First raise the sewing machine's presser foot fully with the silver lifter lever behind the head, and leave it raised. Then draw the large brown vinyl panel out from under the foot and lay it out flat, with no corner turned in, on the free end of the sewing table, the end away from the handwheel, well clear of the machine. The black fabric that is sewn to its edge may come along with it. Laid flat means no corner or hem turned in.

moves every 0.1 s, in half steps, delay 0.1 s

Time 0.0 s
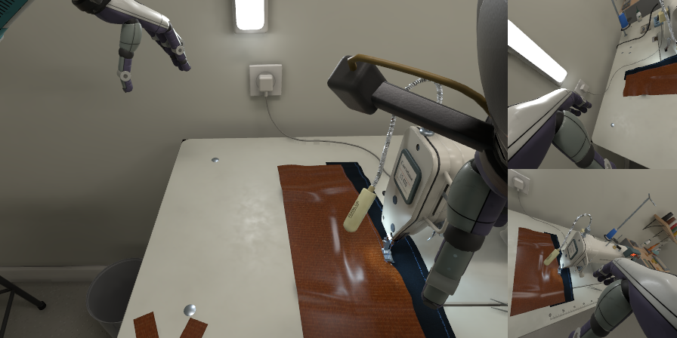C538 R542554291500600500571500570093t515490622i521603619m504605623r487605619l472601598e521551205 L458553384500600500429500430093t515510622i521397619m504395623r487394619l472398598e368544380

hold
Lt507496501i500497499m500499500
Lt534477501i501491496m500490498r500496499
Lt556447489i503477487m500481494r498486493l497496497
Lt552421469i505470479m500465482r497476485l494491493
Lt517412454i505473478m500469481r496470477l491485487
Lt486432460r497478480l491485485
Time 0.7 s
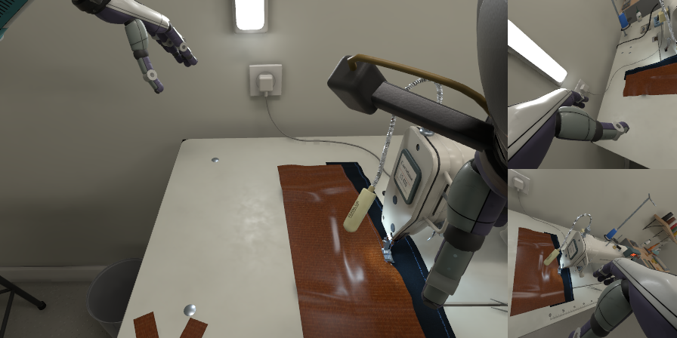C538 R542554291500600500571500570093t515490622i521603619m504605623r487605619l472601598e521551205 L458553384500600500429500430074t570464614i524375608m504375617r486381613l469394596e368544380

Lt479463478i501497497m501491492r498493493l495494493
Lt486488494i500502503r499498498l498498498
Lt496503506i501510510m500517513r500507507l500502502
Lt492511513i502512511m500573521r503550522l502522515
Lt484518516i502521515m501604493r507597503l511562515
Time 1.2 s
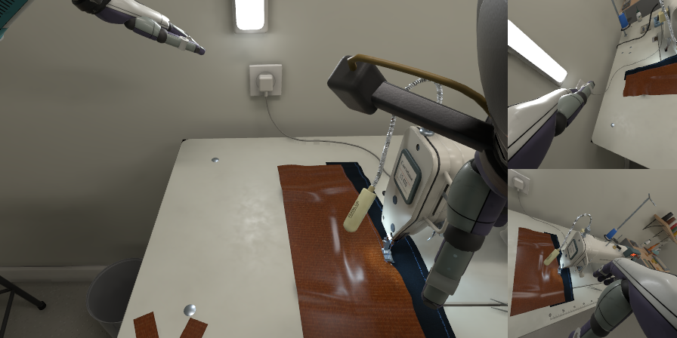C538 R542554291500600500571500570093t515490622i521603619m504605623r487605619l472601598e521551205 L458553384500600500429500430023t558399577i527365598m505357604r483363598l461383585e368544380

Lt477518513i502516511m501593462r508598473l517580490
Lt481512506i501511507m501550456r507563456l516566469
Lt489506503i500508504r504523462l512531468
Lt496503500m500503491
Lt499502501m500502493r500502491l502502493
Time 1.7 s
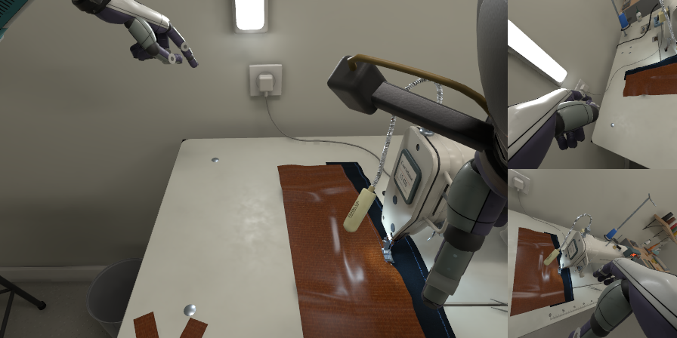C538 R542554291500600500571500570093t515490622i521603619m504605623r487605619l472601598e521551205 L458553384500600500429500430000t533420594i529386614m505469581r492472578l480469574e368544380

L512510495500506494500r500501497l502501496
L533526487503516486500t500502500r500500498l501500497
L550538482505522482500t500501500l501500497
L558544479506526478500
R498498498 L560548477506526476500
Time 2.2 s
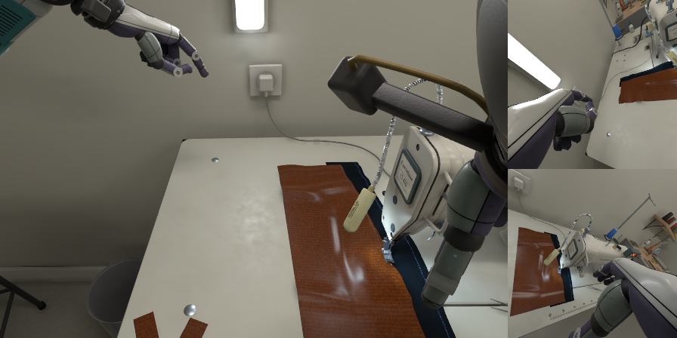C538 R542554291500600500571500570093t515490622i521603619m504605623r487605619l472601598e521551205 L464558382508600502422507437000t532422594i529390615m505471575r492474569l481471566e368548380

L560548477506526474500l501500499
L560548477506528474500
L560548479506528474500
L562548479506528474500
L562550479506526476500
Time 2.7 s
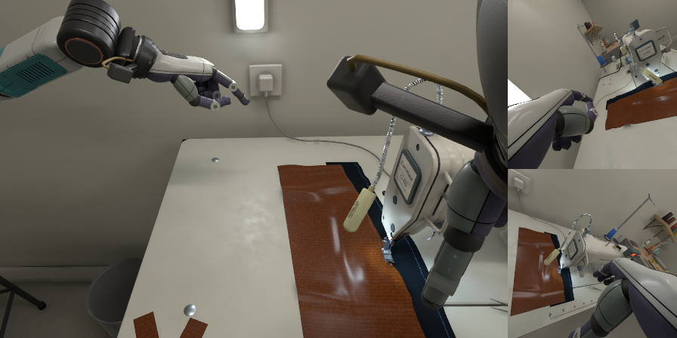C538 R542554291500600500571500570093t515490622i521603619m504605623r487605619l472601598e521551205 L482571376531595502413529460000t532422595i529390615m505471574r492474569l481471565e369561378

L560550479506526476500e517538487
L560548477506528474500
R496498496 L560546477506528474500
R500498502 L560550479504528476500
R502500506 L555546484504524478500
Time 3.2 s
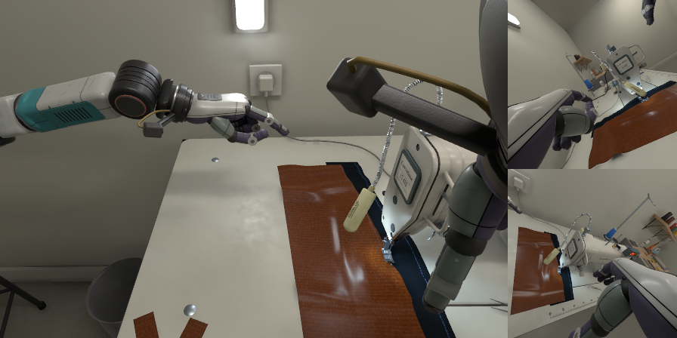C538 R542554290500600500572500570093t515490622i521603619m504605623r487605619l472601598e520551204 L500585370551586497415550486000t532422595i529390615m505471574r492474569l481471565e375571374

L549540488504520480500
R498498500 L543534487504520480500e534496497
L537528487505518482500e535512489
L537526489505514486500e538544471
L539526487505514488500
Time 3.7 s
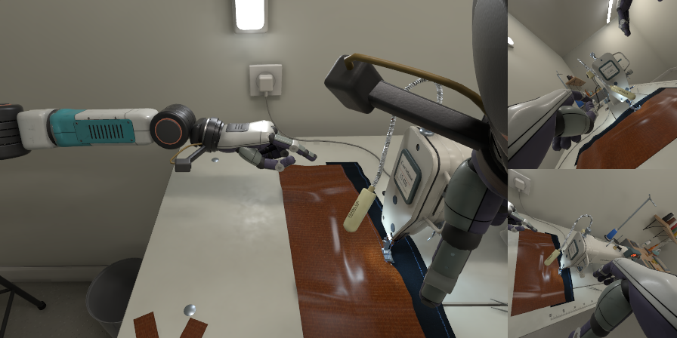C538 R542554292500600500571500570093t515490622i521603619m504605623r487605619l472601598e521551205 L514595366564576488424565504000t532422595i529390615m505471574r492474569l481471565e384574372

R500498498 L537526487503516486500
L537528489503518484500
L535530489505516484500
L521518492
L506504496502502496500
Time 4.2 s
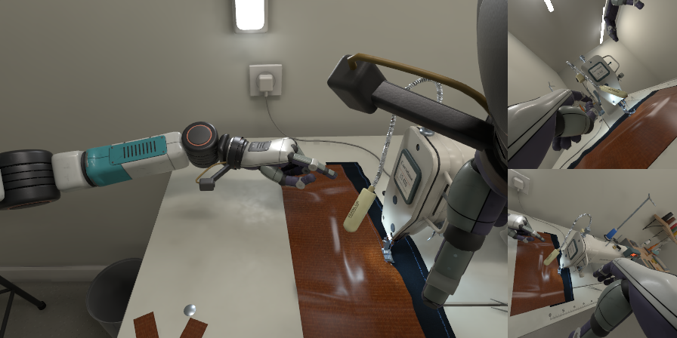C538 R542554291500600500571500570093t515490622i521603619m504605623r487605619l472601598e521551205 L525603363571568480435574517000t532422595i529390615m505471574r492474569l481471565e398591357

hold
hold
R500500498 L527510484
L557520470
L571522463
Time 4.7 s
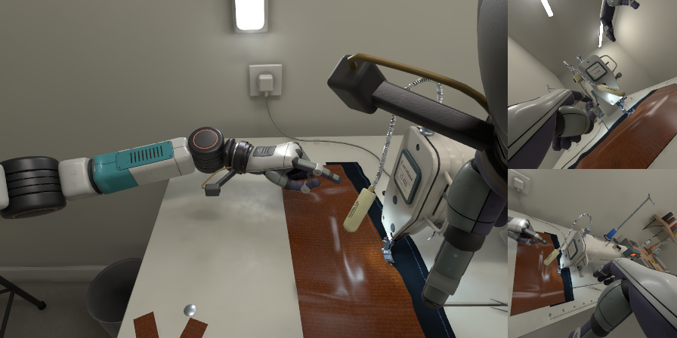C538 R542554291500600500571500570093t515490622i521603619m504605623r487605619l472601598e521551204 L528604361572567480436575518000t532422595i529390615m505471574r492474569l481471565e402592355

L567520469
L556512480
L545504490
L538500497
L532500501
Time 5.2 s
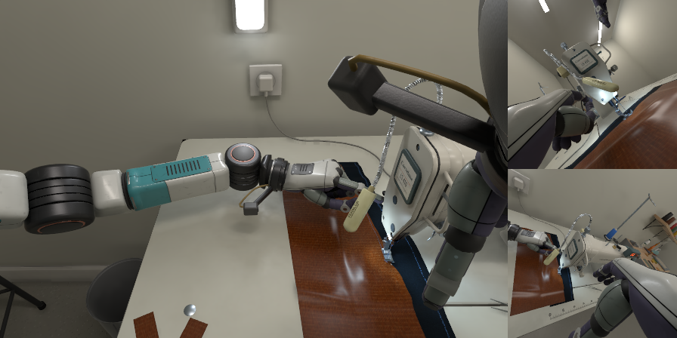C538 R542554291500600500571500570093t515490622i521603619m504605623r487605619l472601598e521551204 L544609355572566480436575518000t532422595i529390615m505471574r492474569l481471565e420588344

L519496510
L506492521
L499488532
L497484540e509466517
L498478546i495500501e508462521
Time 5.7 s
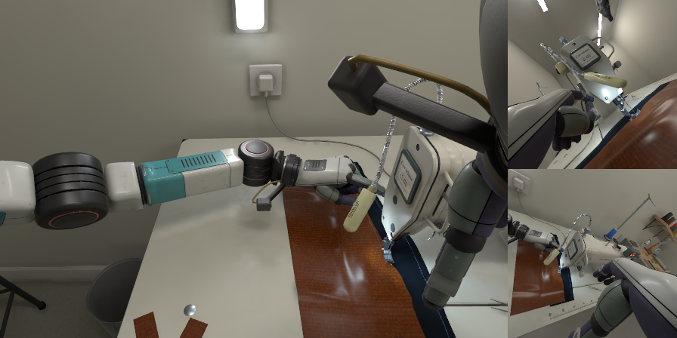C538 R542554291500600500571500570093t515490622i521603619m504605623r487605619l472601598e521551204 L549608357572567480436575520000t532422595i535390615m505471574r492474569l481471565e429581341

L498470548i491498500e509464517
L499464536i491496499
L500460524i491495499
L501462518i491493498
L501462514i491493498
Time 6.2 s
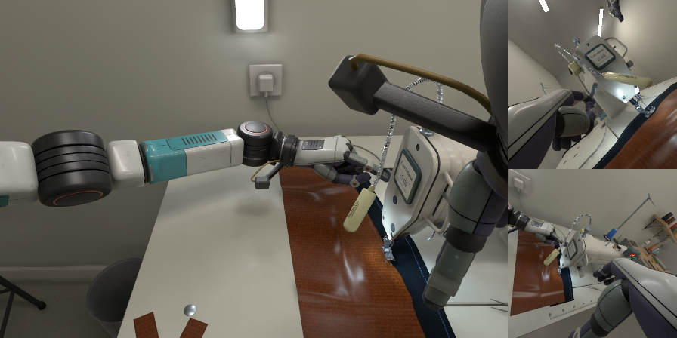C538 R542554291500600500571500570093t515490622i521603619m504605623r487605619l472601598e521551205 L549601364572567480436574520000t532422595i533396618m505471574r492474569l481471565e430574345

L501470512i491490496
L499478510i491489496
L491490509i491487495
L479504506i490487494
L458506501498496504500i494491496
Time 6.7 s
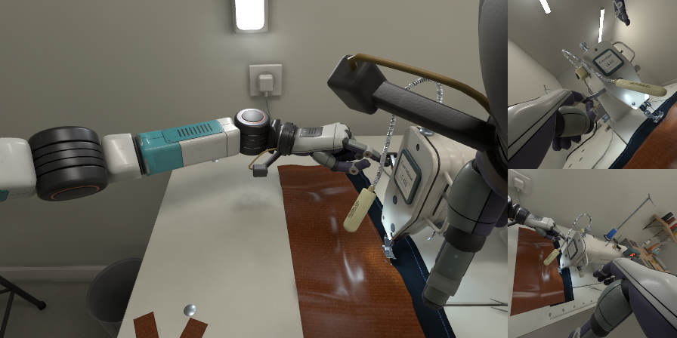C538 R542554291500600500571500570093t515490622i521603619m504605623r487605619l472601598e521551204 L547597366572567480436575520000t532422595i527393617m505471574r492474569l481471565e427575348

R498498500 L434506497500496506500i497492496
L421518486501492514500i501498499
L422530472502488520500i505503501e394488572
L442528467501490518500i506506503
L464518477499492514500i506505502
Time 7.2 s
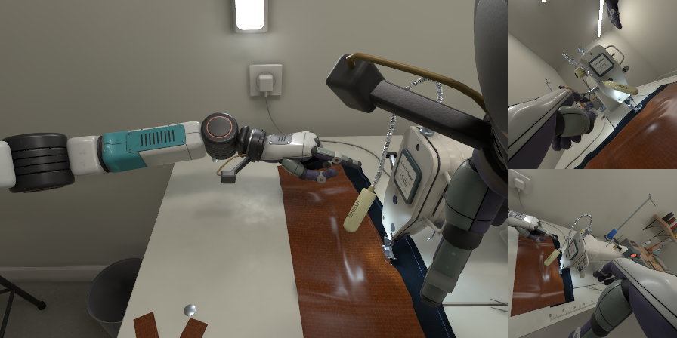C538 R542554292500600500571500570093t515490622i521603619m504605623r487605619l472601598e521551205 L531601364566574486428568515000t532422595i522384613m505471574r492474569l481471565e403581362

L475516482501494512500i504503501e480458530
L477512486501496510500e486454527
L474512480499496510500e486470519
L471512482501494512500e478512502
L465522483501492516500e469552488
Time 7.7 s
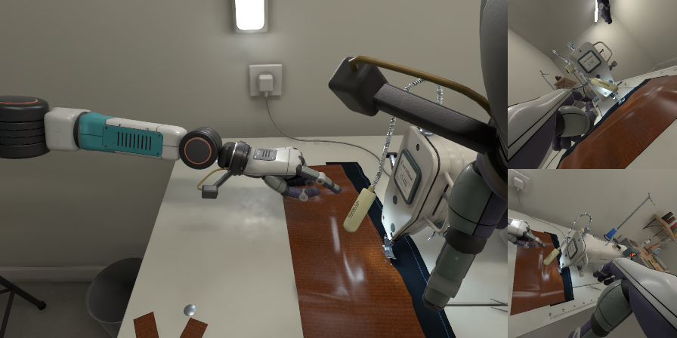C538 R542554291500600500572500570093t515490622i521603619m504605623r487605619l472601598e521551204 L522606359558581490420559511000t532422595i529390615m505471574r492474569l481471565e396569371

R500500502 L457526485502488520500
R498498500 L451526480504486520500
L452526478504486520500
L455526480503488518500
R500500498 L473514486501492512500
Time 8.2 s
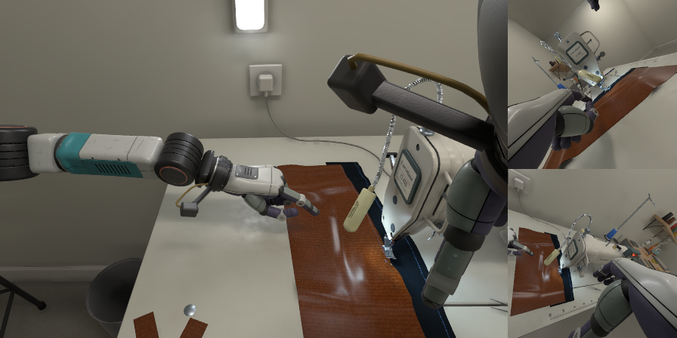C538 R542554291500600500571500570093t515490622i521603619m504605623r487605619l472601598e521551205 L510614354544590498410544503000t532422595i529390615m505471574r492474569l481471565e387582367

hold
hold
L500500498
hold
Lt505498500i500495498m500499507r499500501
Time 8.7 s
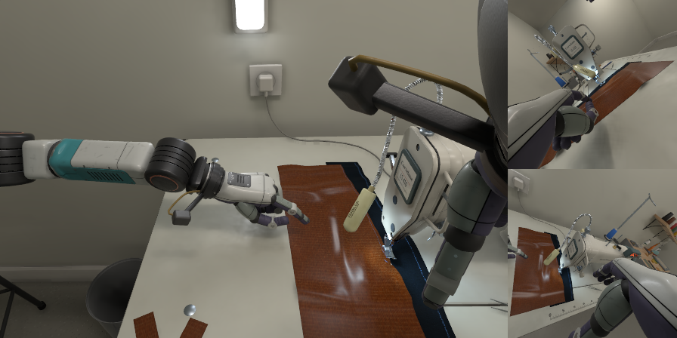C538 R542554291500600500571500570093t515490622i521603619m504605623r487605619l472601598e521551205 L507616352539592500408539500000t532422595i529390615m505471574r492474569l481471565e385584367

Lt515491497i499486493m500479536r498493521l500499506
Lt520484491i499477484m499427548r494457548l493483529
L500498500t518479483i498476480m499391521r492407537l483447537
Lt508481480m499402490r492397506l477419515
Lt505489486i499492491m499448479r496427483l485426490
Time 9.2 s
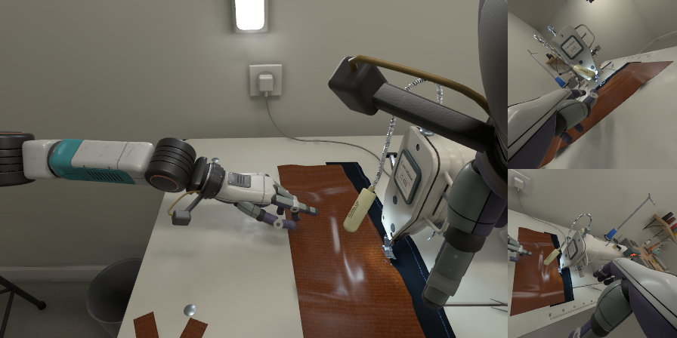C538 R542554291500600500571500570093t515490622i521603619m504605623r487605619l472601598e521551204 L507616352539592500408539500014t556405584i527365598m505387622r485413619l469442600e385584367

Lt499494492i500498498m500485488r499470482l495456480
Lt500498498i500499499m500492492r500491491l501487490
L500504500t499500501r500494494l501495494
L508530499r500495495
L514558499t499500500l500497497
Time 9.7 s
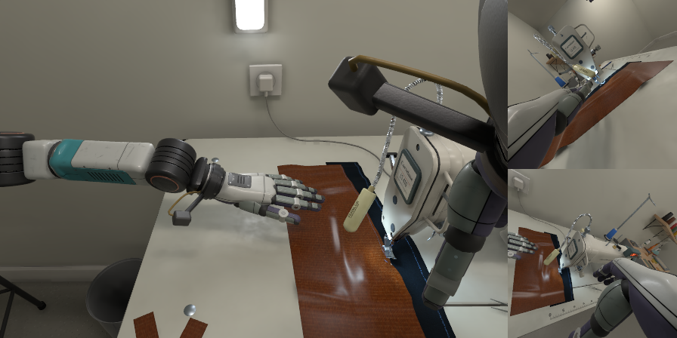C538 R542554291500600500571500570093t515490622i521603619m504605623r487605619l472601598e521551204 L507617352539592500408539500026t556396574i527360593m504351598r483360595l461382583e385584367

L516568499m500499499l500499500
L514560499m500499499r500499499l499500500
L508546499
L500532500l500499499
L492516501l501500500
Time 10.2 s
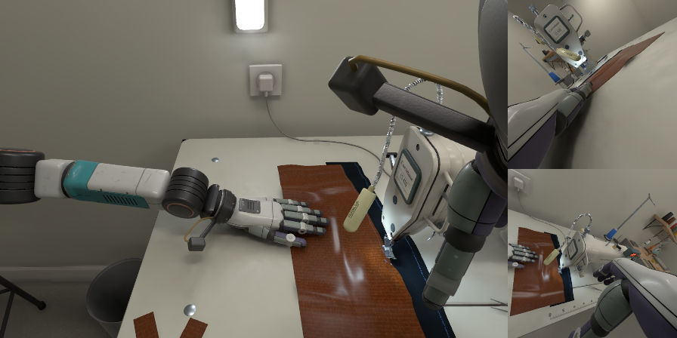C538 R542554291500600500571500570093t515490622i521603619m504605623r487605619l472601598e521551204 L511632352539592499408539501026t555396574i527360592m504349596r483358592l460380581e389590362

L484508505
L469506510
L453506512t501500501
L443506516m500501501
L438504517500502502500i500502502m500502501r499501500
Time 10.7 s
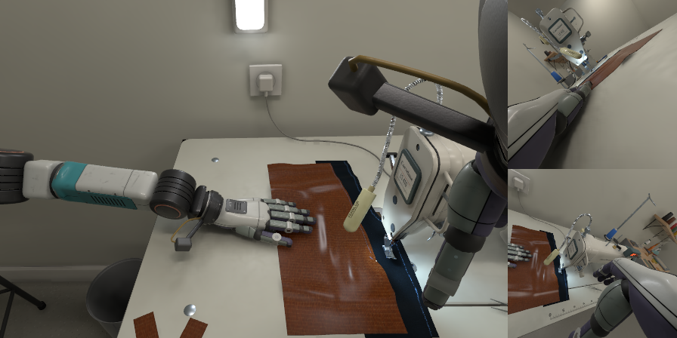C538 R542554291500600500571500570093t515490622i521603619m504605623r487605619l472601598e521551204 L503633354540591500409540501027t556396574i527359591m504349595r483357591l461380581e382591363

L430504519t501501501m500502502l499500500
L424504522500502504500t501501501m500503503
L420504524500504504500i500503502
L420506524t500501502m500503504e430460523
L420506522500502502500i500503503l500500499e432458519
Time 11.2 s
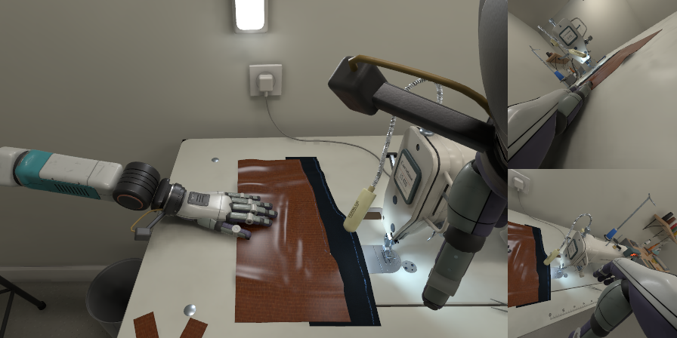C538 R542554291500600500571500570093t515490622i521603619m504605623r487605619l472601598e521551204 L484633359540591499409540503026t556396574i527359591m504349595r482358592l460380581e365586367

L420506522500502504500r501500500e435456515
L418506524500504504500t501501501l501500500e437452511
L420506522i499502503m501503504e441448509
L426506520502502504500i499502504
L438506517m500504504
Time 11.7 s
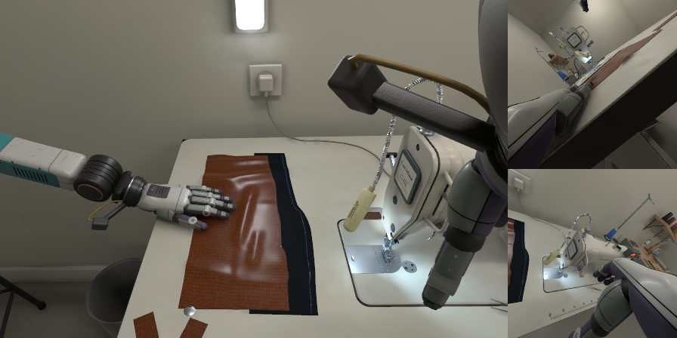C538 R542554291500600500571500570093t515490622i521603619m504605623r487605619l472601598e521551205 L464633365541591498409541505026t556396574i527360591m505350596r483358592l461380581e347574371

L463506511500502504500i499503504m500504504l499500500
Lt501501501
L496506502i500502503
Lt500501501i499503503
hold
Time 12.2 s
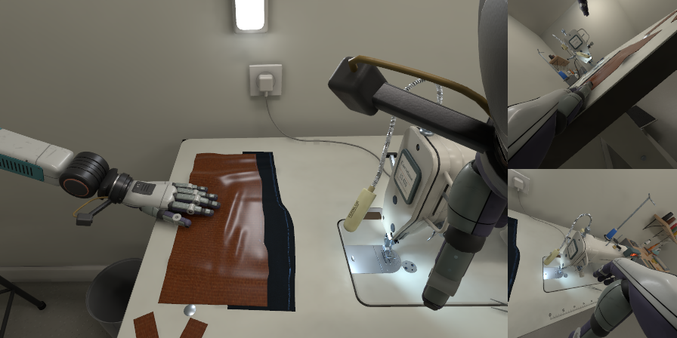C538 R542554291500600500571500570093t515490622i521603619m504605623r487605619l472601598e521551205 L457633367541591497409541506026t556396575i527360592m505350597r483358592l460380581e342566372

L496502500
L496482500
L496454500i500503503
L492428499t500499499i501500500m500500501
L482418499i501498498m500498498
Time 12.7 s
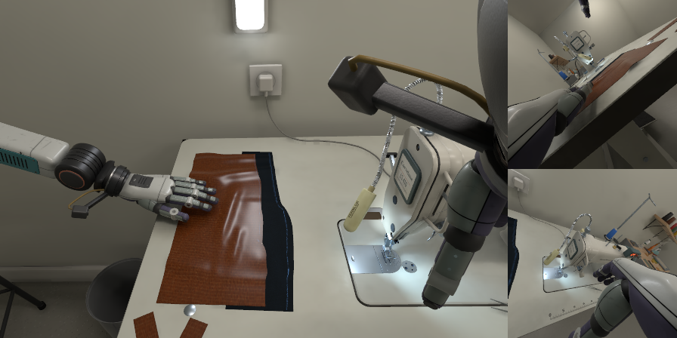C538 R542554291500600500571500570093t515490622i521603619m504605623r487605619l472601598e521551205 L457626367540592497408540506024t556397575i526363595m505353600r483358592l460380581e340564372

L476414500i500497497m500497497
L472416500i500498498
L476426498m500499498
L482444499m500499498
L490470499
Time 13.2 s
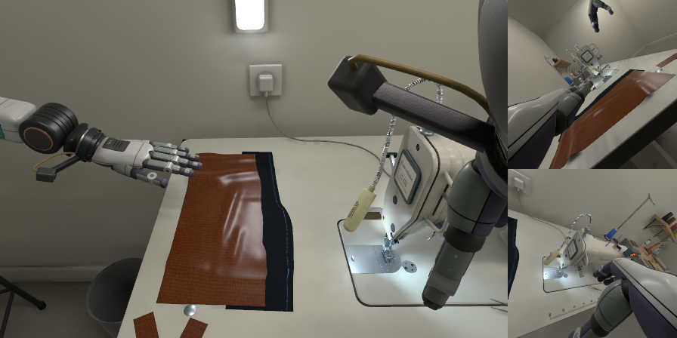C538 R542554291500600500571500570093t515490622i521603619m504605623r487605619l472601598e521551205 L450605367539592498408539506026t556396574i527360592m505350597r483358592l460380581e331552371

L496490500m500501500
Lm500501501
hold
hold
hold
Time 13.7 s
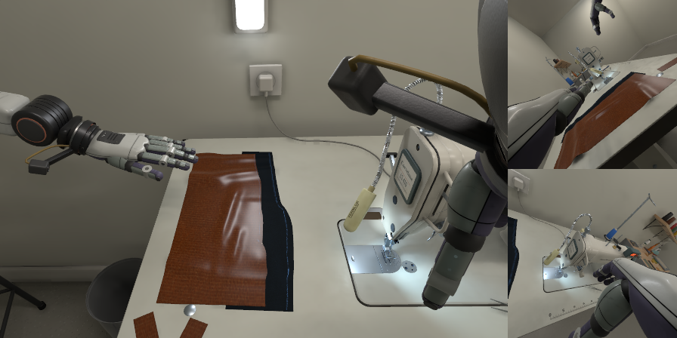C538 R542554291500600500571500570093t515490622i521603619m504605623r487605619l472601598e521551205 L449602367539592497408539506026t556396574i527360592m505351597r483358592l460380581e329550370

hold
hold
hold
hold
hold
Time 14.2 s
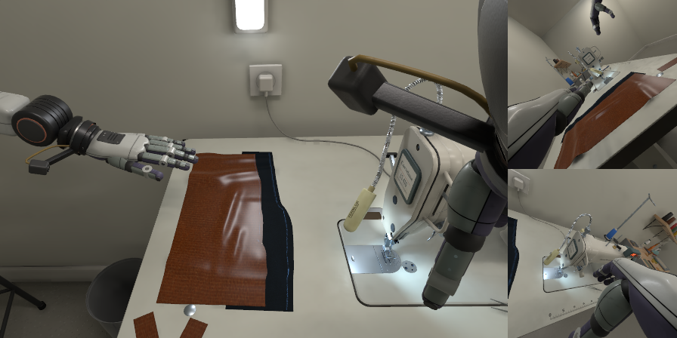C538 R542554291500600500571500570093t515490622i521603619m504605623r487605619l472601598e521551205 L449602367539592497408539506026t556396574i527360592m505351597r483358592l460380581e329550370

done
